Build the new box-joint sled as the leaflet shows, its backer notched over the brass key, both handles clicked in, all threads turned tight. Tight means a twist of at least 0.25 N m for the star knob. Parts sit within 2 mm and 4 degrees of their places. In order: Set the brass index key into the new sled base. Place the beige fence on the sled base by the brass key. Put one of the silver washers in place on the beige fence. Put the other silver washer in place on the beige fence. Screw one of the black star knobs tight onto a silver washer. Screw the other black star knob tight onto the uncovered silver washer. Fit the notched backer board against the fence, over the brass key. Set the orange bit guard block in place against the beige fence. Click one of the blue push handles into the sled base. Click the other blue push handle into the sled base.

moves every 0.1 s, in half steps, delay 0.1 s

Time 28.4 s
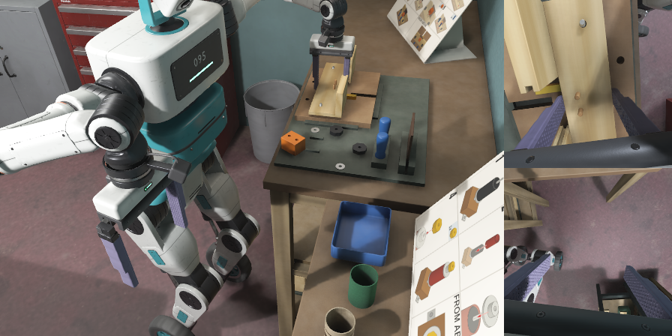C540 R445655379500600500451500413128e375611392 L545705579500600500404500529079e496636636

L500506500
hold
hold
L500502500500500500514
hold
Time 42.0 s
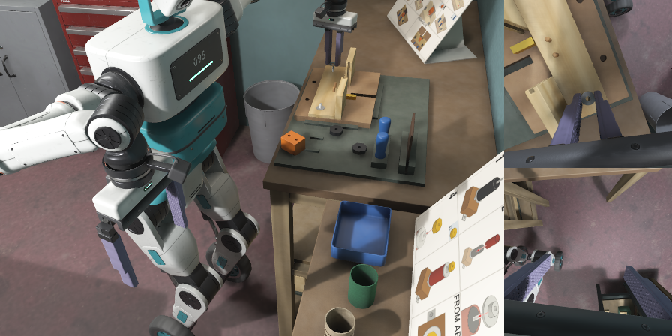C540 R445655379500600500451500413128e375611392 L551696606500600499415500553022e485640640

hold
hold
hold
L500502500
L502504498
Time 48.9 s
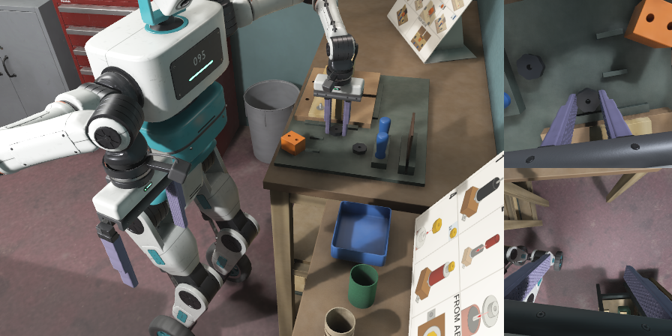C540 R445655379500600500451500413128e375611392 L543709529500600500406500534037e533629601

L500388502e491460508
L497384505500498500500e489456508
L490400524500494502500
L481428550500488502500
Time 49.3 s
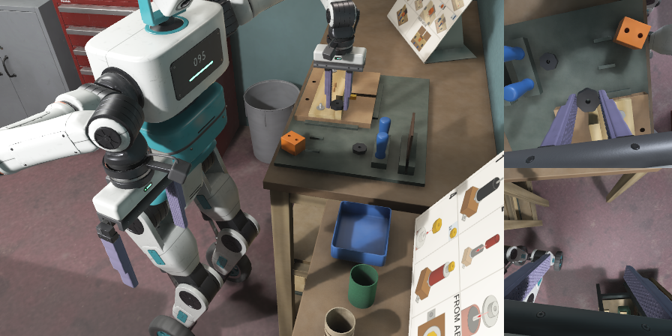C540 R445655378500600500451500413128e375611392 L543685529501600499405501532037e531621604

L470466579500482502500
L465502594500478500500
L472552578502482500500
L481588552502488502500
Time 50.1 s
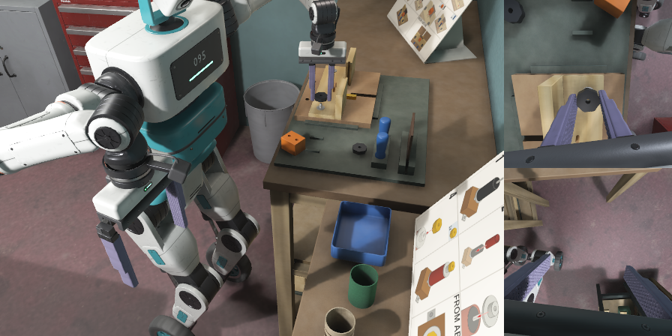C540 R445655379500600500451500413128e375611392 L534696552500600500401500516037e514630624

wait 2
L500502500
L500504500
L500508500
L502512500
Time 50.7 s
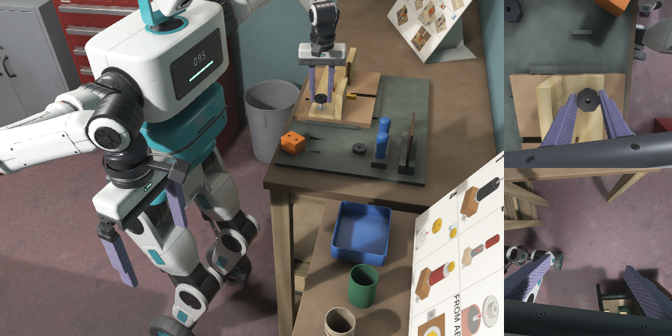C540 R445655379500600500451500413128e375611392 L534697552500600500401500516037e514630624

L502514500
L500514500
L500512500
L500508500
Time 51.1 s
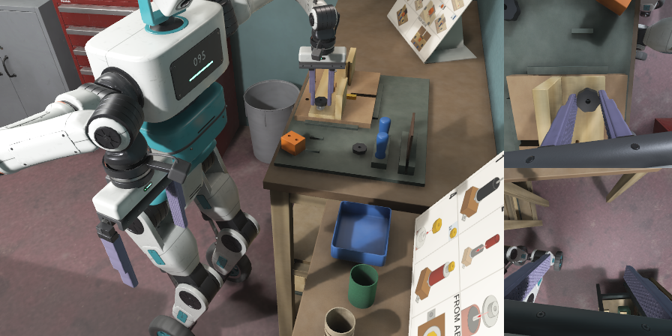C540 R445655379500600500451500413128e375611392 L535700552500600500401500516037e514631624

hold
L500502500498498500500
hold
hold
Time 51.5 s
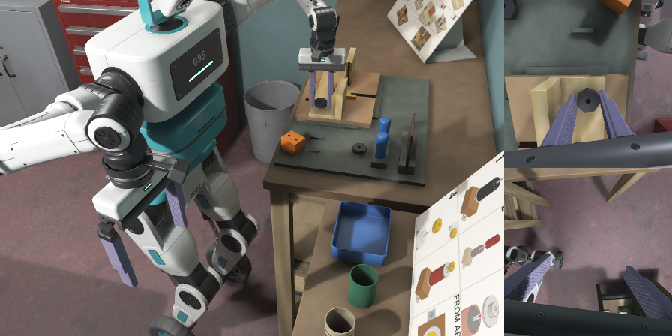C540 R445655378500600500451500413128e375611392 L535701552500600500401500515037e514631624

L500502500498548500500
L500502500498596498500
L500502500500614498500
L500502500500616498500
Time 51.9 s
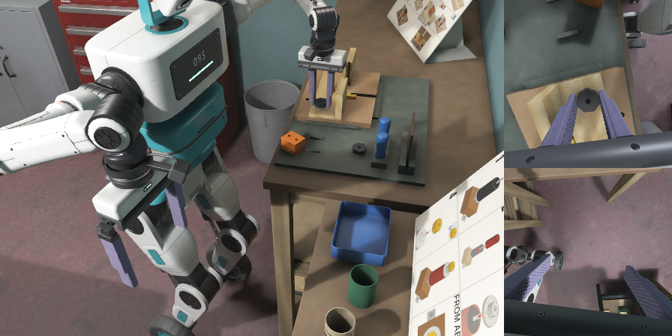C540 R445655378500600500451500413128e375611392 L535701552500600499412500548037e514631625

L500502500500618498500e498496500
L500502500500616498500
L500502500498616498500
L500502500498616498500
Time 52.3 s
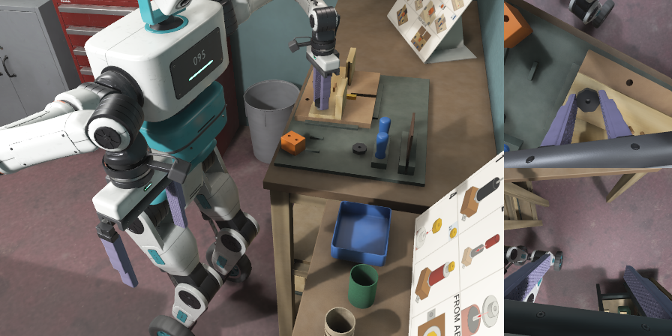C540 R445655379500600500451500413128e374610392 L535701552499600500480500598037e514631624

L500502500498616498500
L500502500498614498500
L500502500498614498500
L500502500498616498500
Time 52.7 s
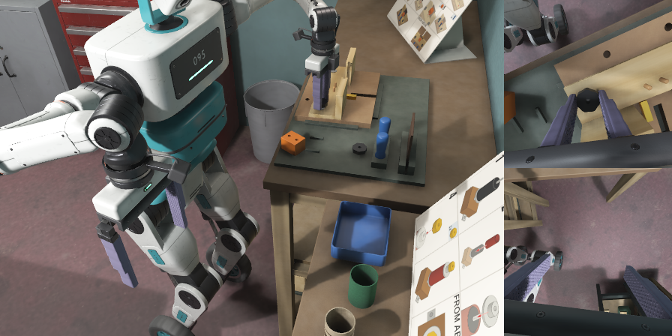C540 R445655378500600500451500413128e374611392 L535701552499600500562500579037e514631624

Re500500502 L500502500498616498500e496494503
L500502500498616500500
L500502500498616500500
L500502500498614498500
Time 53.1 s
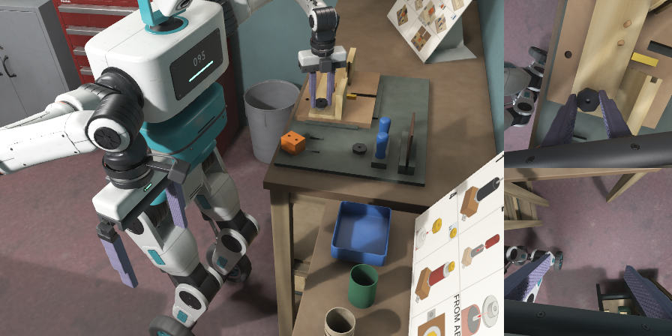C540 R445655378500600500451500413128e375611392 L535701552500600500600500503037e514630624

L500502500500614498500
L500502500500614498500
L500502500500616498500
L500502500500616498500
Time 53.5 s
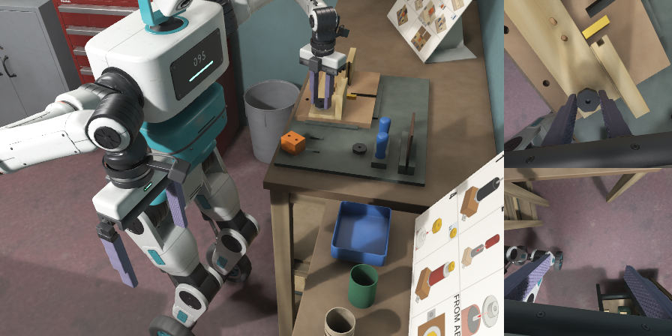C540 R445655378500600500451500413128e375610392 L535701552499600499567500426037e514631625

L500502500498614498500
L500502500498614498500e494498503
L500502500498616498500
L500502500498616498500
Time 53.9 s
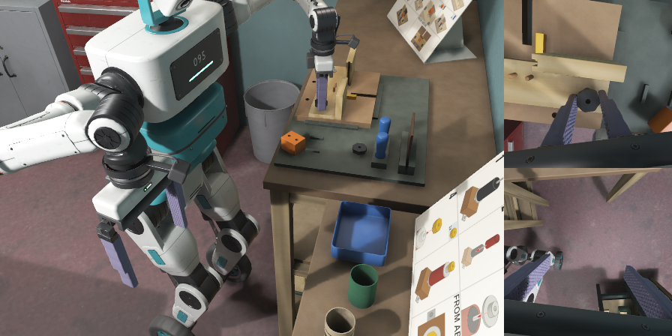C540 R445655378500600500451500413128e374610392 L535701552499600500487500401037e514631624

L500502500498614498500
L500502500498606498500
L500502500498568500500
hold
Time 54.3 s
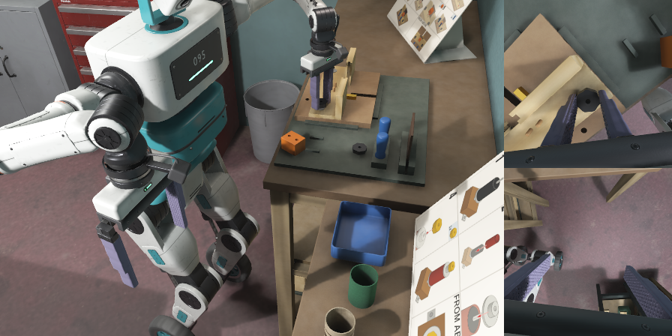C540 R445655378500600500451500413128e374610392 L535701552500600500417500444037e514631624

hold
L500502500498500500500
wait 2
L500502500500496500511
L500502500500486500500
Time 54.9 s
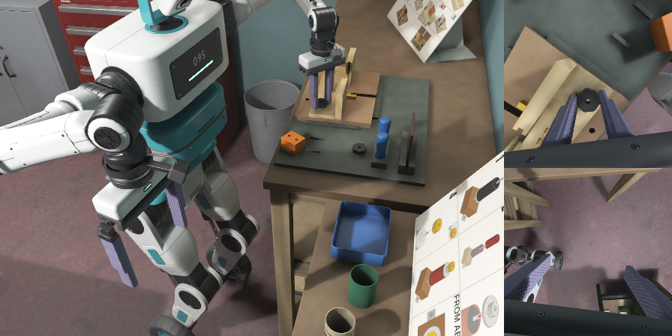C540 R445655378500600500451500413128e374610392 L535701552500600499411500454037e514631625

L500502500498448502500
Re500502500 L500502500498406502500e498494500
L500500500500386500500
L500498500500382500500
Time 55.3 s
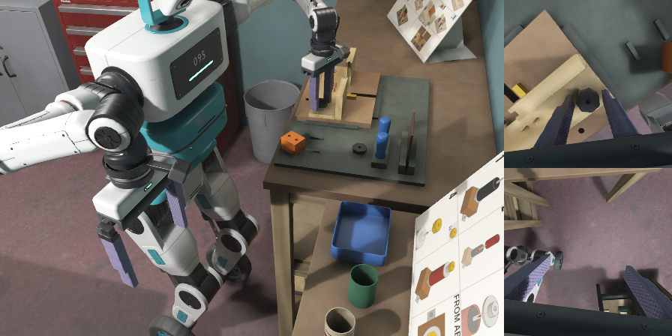C540 R445655379500600500451500413128e374611392 L535701552499600499435499424048e514631625

L498500500500384502500
L500500500500384502500
L500500500500384502500
L500500500500384500500
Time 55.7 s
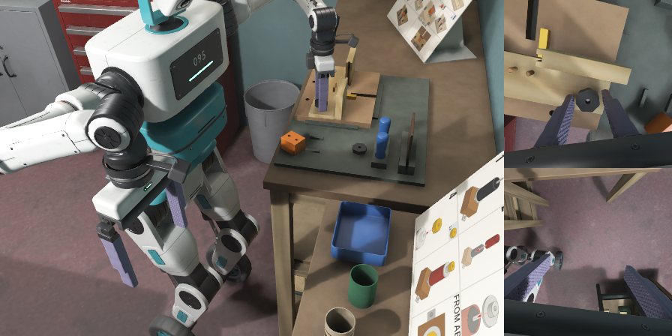C540 R445655379500600500451500413128e375611392 L535701552500600499517499401048e514631625

L500500500502384502500
L500500500500384502500
Re500502500 L500500500500384500500e500494500
L500502500500384500500
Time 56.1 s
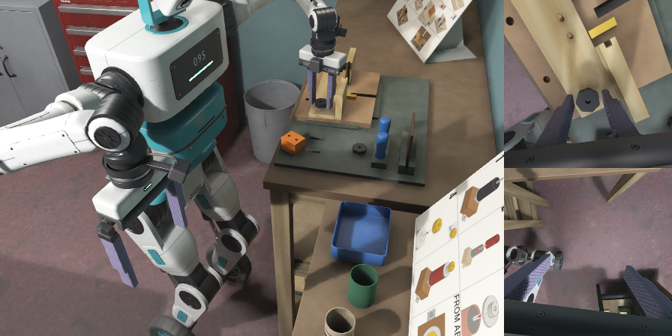C540 R445655378500600500451500413128e375611392 L535701552500600499587500450048e514631625

L500500500500384502500
L500500500500384502500
L500500500500384502500
L500500500500384502500
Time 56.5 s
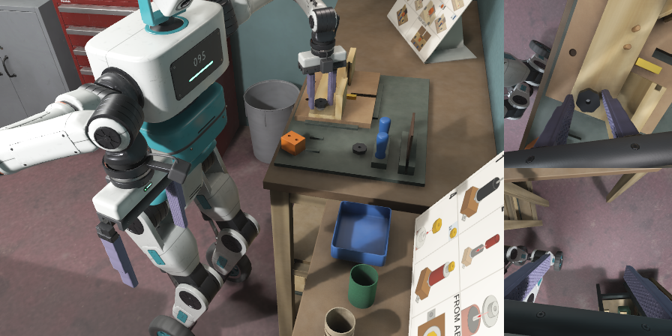C540 R445655379500600500451500413128e375611392 L535701552500600499594500535048e514631625

L500500500500382502500
L500500500500382500500
L500500500500384500500e498496500
L500500500500384502500
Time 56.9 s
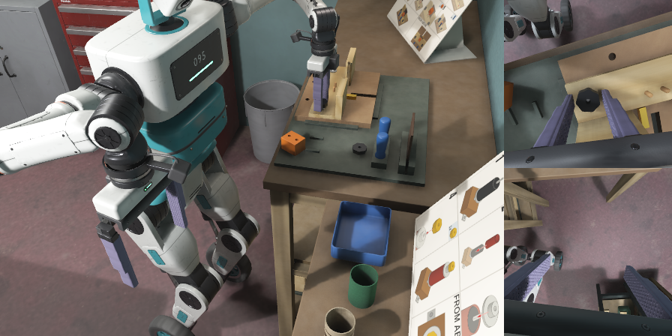C540 R445655379500600500451500413128e375611392 L535701552500600499532501595048e514631625

L500500500500384502500
L500502500500384502500
L500500500500384500500
L500500500500384500481
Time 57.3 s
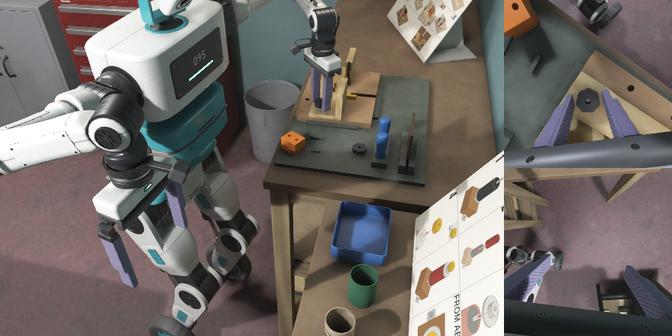C540 R445655379500600500451500413128e374611392 L535701552500600499448500585048e514631625

L500498500500384500500
Re500500502 L500500500500392500500e500494500
L500500500500434500500
L500500500500488500500
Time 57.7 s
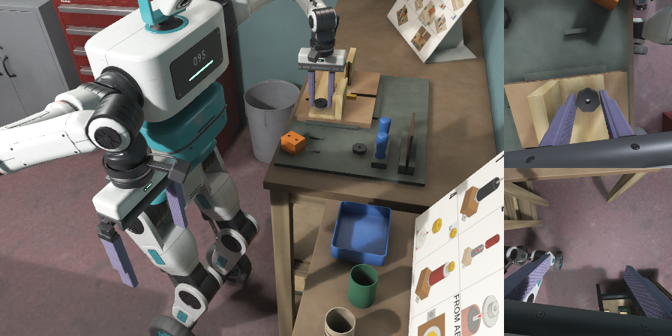C540 R445655379500600500451500413128e374611392 L535701552500600500401500517038e514631625

L500500500500548500500
L500500500500594500500
L500500500500614500500
L500500500500616500500
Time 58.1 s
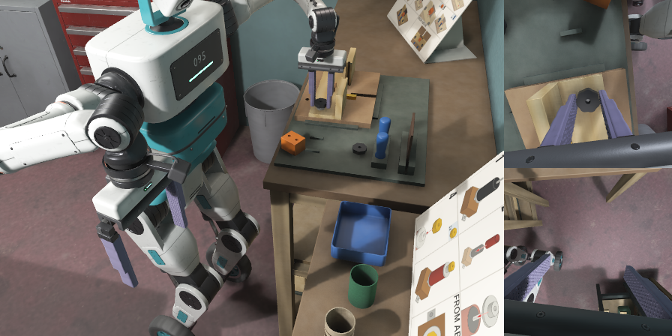C540 R445655378500600500451500413128e375611392 L535701552500600499409500542038e514631625

L500500500500616500500
L500500500498616498500
L500500500498616498500
L500500500500616498500e498496500
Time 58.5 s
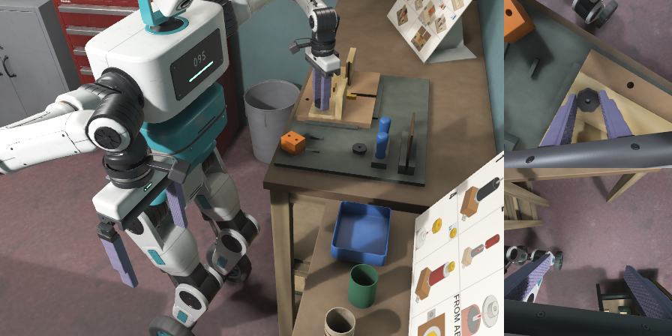C540 R445655378500600500451500413128e375611392 L535701552500600499475501597038e514631625

L500500500500616498500
L500500500500618498500
L500500500500618500500
L500500500500616500500
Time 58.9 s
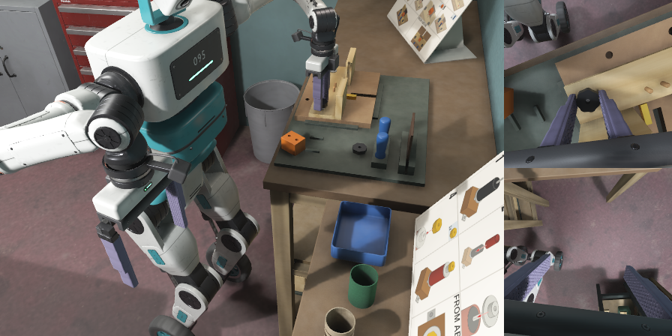C540 R445655379500600500451500413128e374610392 L535701552500600499558501581038e514631625

L500500500500616498500
L500500500498616498500
Re500502500 L500500500498616500500e498494500
L500500500500616498500
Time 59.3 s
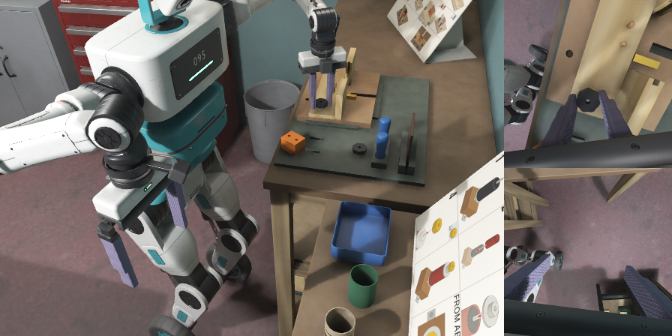C540 R445655378500600500451500413128e374610392 L535701552500600499600500507038e514632625

L500500500500616498500
L500500500500616498500
L500500500500618498500
L500500500500618498500
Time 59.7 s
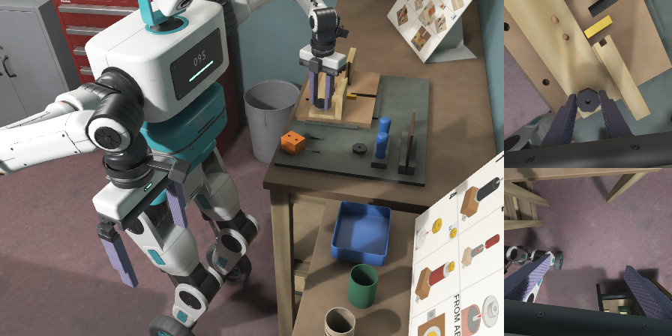C540 R445655379500600500451500413128e375611392 L535701552499600500569500428038e514631624

L500500500498616498500
L500500500498616498500
Re502500500 L500500500498616498500e496494503
L500500500498616498500
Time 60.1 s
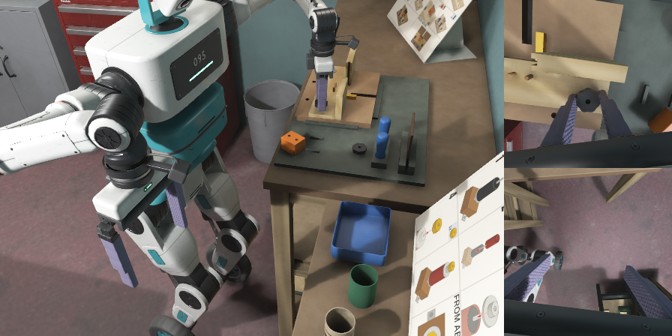C540 R445655378500600500451500413128e375611392 L535701552500600500488500401038e514631624

L500500500498616498500
L500500500498608500500
L500500500498568500500
L500500500500524500500
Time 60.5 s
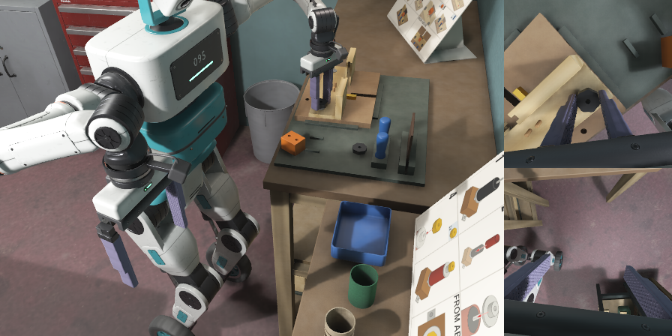C540 R445655379500600500451500413128e375611392 L535701552500600500417500444038e514631625

hold
hold
L500500500500498500510
L500500500500488500500
L500500500500448502500
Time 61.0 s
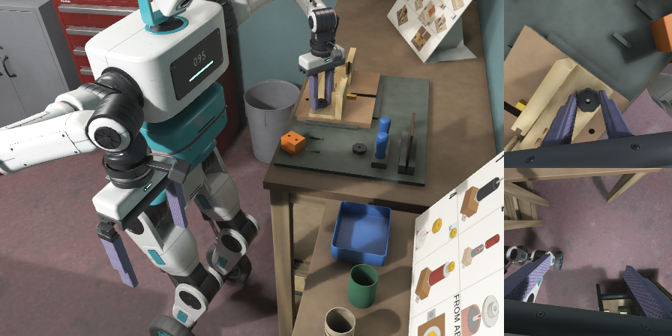C540 R445655379500600500451500413128e375611392 L535702552500600499412500452038e514631625

L500500500500406502500
L500500500500388500500
L500500500500384500500
L500500500500384502500
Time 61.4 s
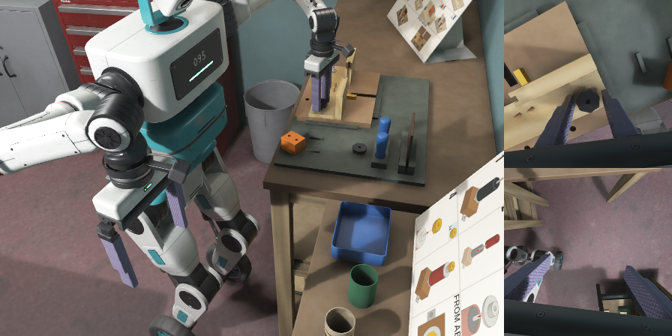C540 R445655378500600500451500413128e375611392 L535702552500600500453500412048e514631625

L500500500500384502500e498496500
L500500500500384500500
L500500500500384500500
L500500500500384500500
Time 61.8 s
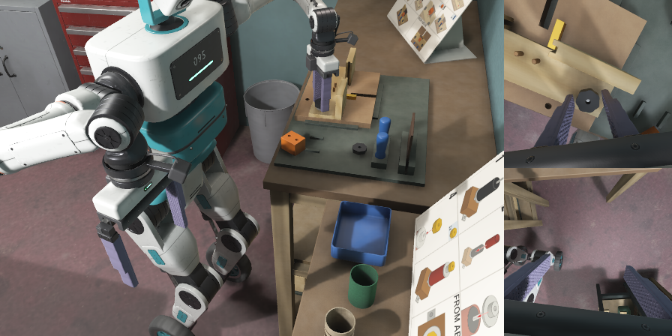C540 R445655379500600500451500413128e375611392 L535701552500600499538500408048e514631625

L500500500500384502500
L500500500500384502500
Re500502500 L500500500500384502500e500494500
L500500500500384500500
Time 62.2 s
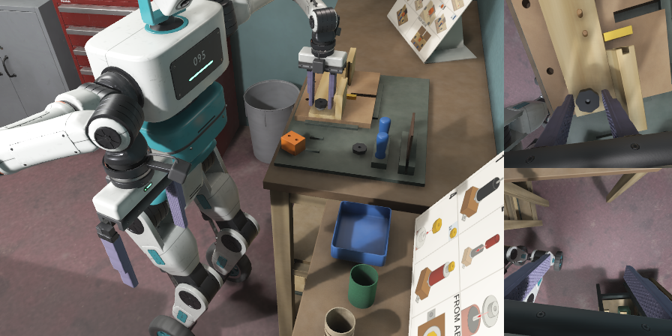C540 R445655379500600500451500413128e375611392 L535702552499600499596500470048e514631625

L500500500500384500500
L498502500500384502500
L500500500500384502500
L500500500500384502500
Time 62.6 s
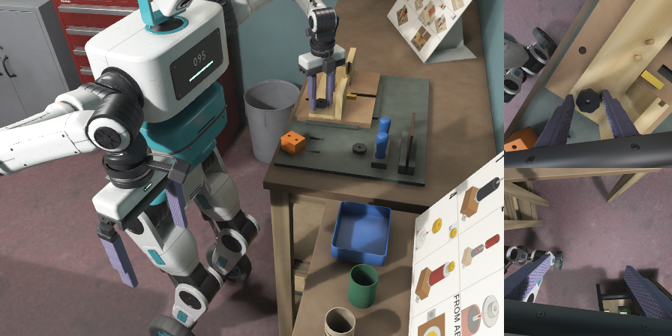C540 R445655379500600500451500413128e375611392 L535702552500600499584501555048e514631625

L500500500500384502500
L500500500500384502500
L500500500500384500500
Re502500500 L500500500500384500500e500494500
